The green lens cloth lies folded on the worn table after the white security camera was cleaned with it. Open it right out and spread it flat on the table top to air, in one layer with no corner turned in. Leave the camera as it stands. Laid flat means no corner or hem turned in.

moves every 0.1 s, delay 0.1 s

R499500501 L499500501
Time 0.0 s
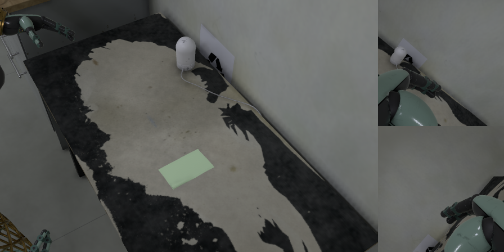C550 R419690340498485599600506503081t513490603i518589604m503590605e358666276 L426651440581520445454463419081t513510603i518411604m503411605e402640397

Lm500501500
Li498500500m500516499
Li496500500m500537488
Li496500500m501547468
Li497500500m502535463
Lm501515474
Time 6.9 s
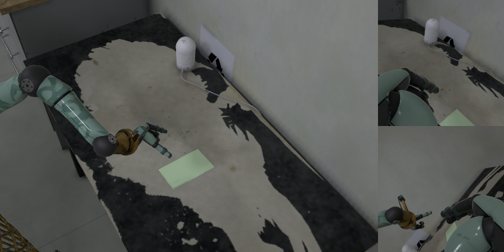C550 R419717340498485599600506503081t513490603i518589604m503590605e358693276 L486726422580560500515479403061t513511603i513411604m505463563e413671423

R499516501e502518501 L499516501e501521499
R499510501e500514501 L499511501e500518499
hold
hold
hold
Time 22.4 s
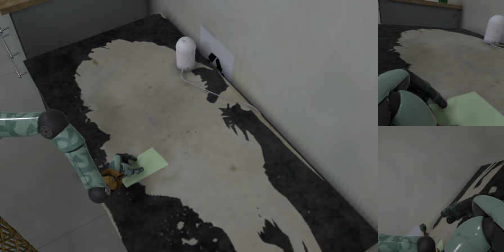C550 R419723340498485599600506503081t513490603i518589604m503590605e358698276 L463761430567562540551500414016t514481604i513442605m505464558e419694413

Li500504499
Lt499498500i499502500
L499501500t499500500
Lm500500501
hold
Li500499500m500500502
L500501500m500499504
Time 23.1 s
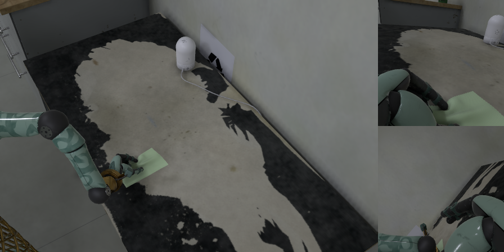C550 R419723340498485599600506503081t513490603i518589604m503590605e358698276 L463761430567562540551500414013t513480604i513444605m505464559e419694413

L500501499t500497500i500503499m500499503
L500501499m500499500
L501501499m500500498
Li500502500m500500497
L500501500
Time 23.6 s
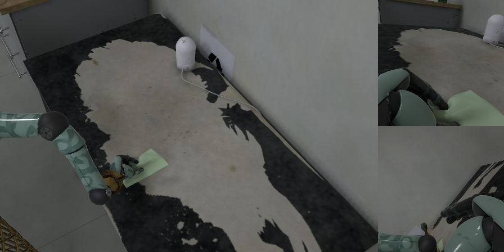C550 R419723340498485599600506503081t513490603i518589604m503590605e358698276 L463761429567562540551499414009t514477604i513447604m505463559e419694412

L500501499t499499500m500500498
Li500502500
hold
Lt499499500
Li500502500
Lt499498500i500503500
L499500501t499497499i500504499m500500499
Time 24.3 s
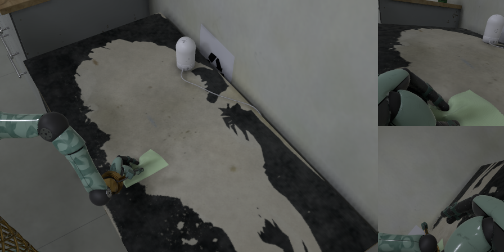C550 R419723340498485599600506503081t513490603i518589604m503590605e358698276 L463761429567562540551499414007t514475604i514448605m505463557e419695412

L499499501t499496499i500504499
L499498502i500503499
L499497502t499500500i500501500
hold
L499498501
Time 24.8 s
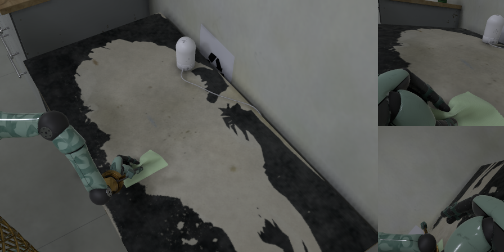C550 R419723340498485599600506503081t513490603i518589604m503590605e358698276 L464760429567562540551499414003t513473603i514451604m505463556e419694412

Lt500499500m500500501
hold
hold
L499499501i500501500
L499497501
L499494500
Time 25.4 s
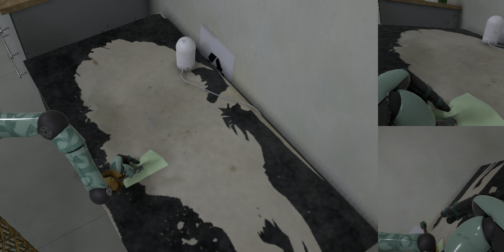C550 R419723340498485599600506503081t513490603i518589604m503590605e358698276 L464759429567562540551499414002t513472603i514452604m505463557e419693412

L500492499
L501490498
L502488497t500499500
L502488497
L501492498i500501500
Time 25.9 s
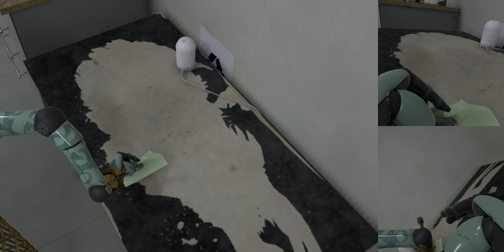C550 R419723340498485599600506503081t513490603i518589604m503590605e358698276 L465753427567562540551499414001t513471603i514452604m505463557e418689412

hold
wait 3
Lt500499500
L499499500
L501498498i500501500
L503497496
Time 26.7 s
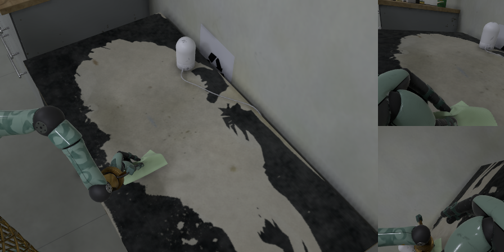C550 R419723340498485599600506503081t513490603i518589604m503590605e358698276 L465752426567562540551499414000t513471603i514453604m505463557e418689412

L503497495
L503497494t500499500i500501500
L503498494
L503499496
L501500499t500499500i500501500
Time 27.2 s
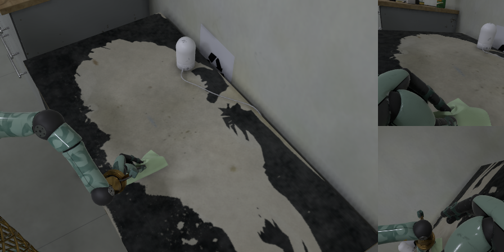C550 R419723340498485599600506503081t513490603i518589604m503590605e358698276 L468751423567562540552499414000t513470603i514454605m505463557e418691410

hold
hold
Lt500499500i500501500
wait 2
Lt500499500i500501499
L501500499501501500500
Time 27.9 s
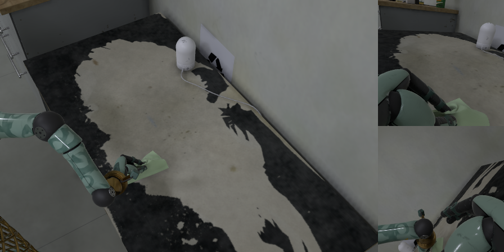C550 R419723340498485599600506503081t513490603i518589604m503590605e358698276 L468751422567562540551499414000t513469603i514455604m505463557e418691409

L504500494502502501500
L505500491503504501500i500501500
L506501489503505501500
L507503488503505502500
L507504489503505502500
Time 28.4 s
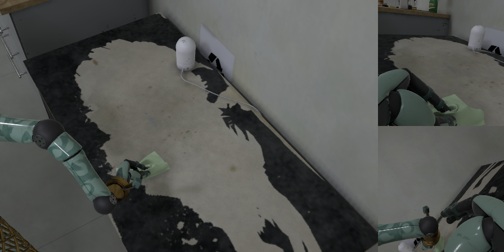C550 R419723340498485599600506503081t513490603i518589604m503590605e358698276 L472752417568562539545506411000t513469604i514456604m505463557e418695405

L506504490503505501500
L505505492503505501500
L503504495502504501500
hold
L499500501
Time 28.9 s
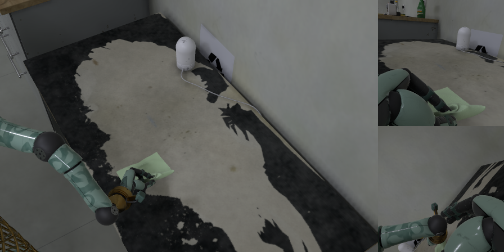C550 R419723340498485599600506503081t513490603i518589604m503590605e358698276 L475754412570562537539511408000t513469604i514456604m505463557e417700401

hold
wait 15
L502500496501502500500
L506500491502504501500
L507501489503505501500
L507502488503506501500
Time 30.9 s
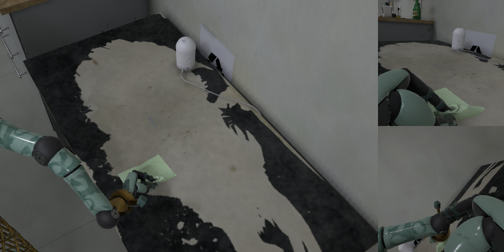C550 R419723340498485599600506503081t513490603i518589604m503590605e358698276 L477754408571561535534514407000t513469604i514456604m505463557e417704399

L506503490503506501500
L504503493502505501500
L502501497501503500500
L499500500
hold
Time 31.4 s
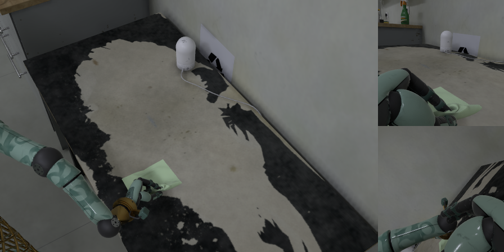C550 R419723340498485599600506503081t513490603i518589604m503590605e358698276 L480755404572561532527517405000t513469604i514456604m505463557e416709396

hold
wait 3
L497499503
hold
hold
hold
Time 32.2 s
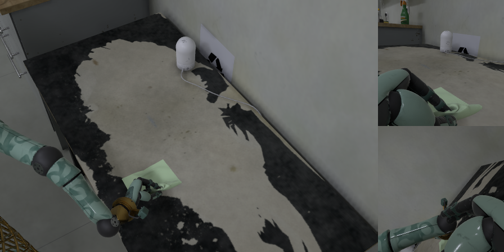C550 R419723340498485599600506503081t513490603i518589604m503590605e358698276 L480755405572561532527517405000t513469604i514456604m505463557e416708396

L499503499500502500500
L501506496500503500500
L502507495500503500500
L502506496500504500500
L500503498
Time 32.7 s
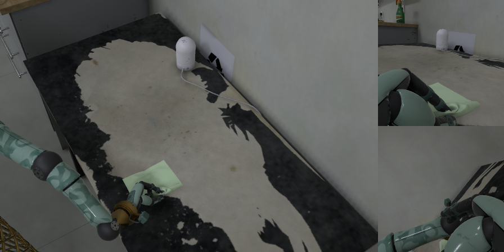C550 R419723340498485599600506503081t513490603i518589604m503590605e358698276 L482758402574561529523518404000t513469604i514456604m505463557e415712395

L498501501
hold
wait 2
L498499502i500499500m500500501
L498499501t499504501i499494501m500500502
L499500500t500508501i499490501m500499503
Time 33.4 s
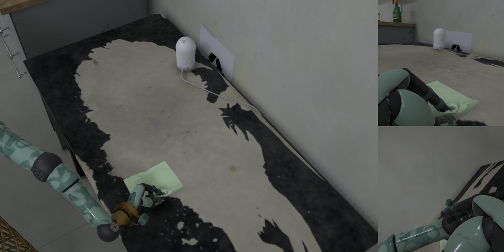C550 R419723340498485599600506503081t513490603i518589604m503590605e358698276 L482758401574561528522518404000t513469604i514455604m505463558e415712395

L499499500t500506501i499493501m500499503
L499498500t500509500i500490500m500500502
L499497500t500503500i500496500
L499494499t500508500i500491500m500501501
L499491499t500503500i500497500
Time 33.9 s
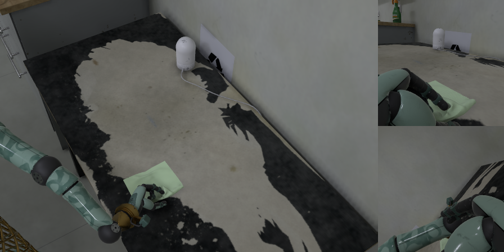C550 R419723340498485599600506503081t513490603i518589604m503590605e358698276 L483758400574561528522518404012t513478604i513443605m505463561e414715394

L499487500t500508500i500492500
L499484501t500503500i500498500
L497485505498502499500t500508500i500493500
L494487509496504499500t500503500i500497500
L493489510495504499500t500507500i500493500
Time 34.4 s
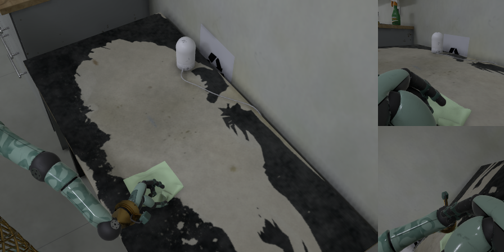C550 R419723340498485599600506503081t513490603i518589604m503590605e358698276 L483751400575561525520516403025t513487605i513435605m505463562e416703397

L493491508496504499500
L495495505497502500500
hold
L499500502500500500500
hold
